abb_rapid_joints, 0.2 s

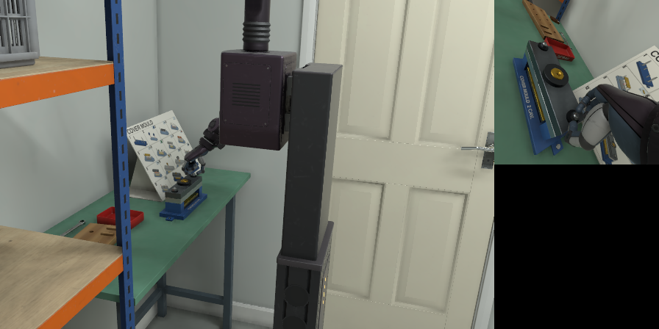R joints 7 70 -33 69 120 -40 -73, 393 -459 93, 0 0 -100, 83 55 0, 9, tips 14 24 91, 15 55 92, 5 36 62, -8 34 55, -18 32 50. Torso joints 811. Base. Camera -247 1107 663, 25 -92 -30, -96 -28 4
MoveAbsJ [6.6,70.4,-32.5,68.8,120.2,-40.0,-72.7], vmax, fine, tool0;
g_MoveTo 9.1;
Set_thumb [14.2,23.8,90.7];
Set_index [14.6,54.6,91.8];
Set_middle [5.5,36.4,61.9];
Set_ring [-8.1,33.8,55.1];
Set_little [-18.2,32.4,49.6];
Set_torso [811.0];
Set_base [0.0,0.0,0.0];

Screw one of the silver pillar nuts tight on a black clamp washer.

MoveAbsJ [19.4,62.7,-32.8,52.7,115.3,-64.8,-96.3], vmax, fine, tool0;
g_MoveTo 3.4;
Set_thumb [14.2,27.7,90.7];
Set_index [14.6,49.6,91.8];
Set_middle [5.5,36.4,61.7];
Set_ring [-8.3,34.3,54.9];
Set_little [-17.4,32.9,48.8];
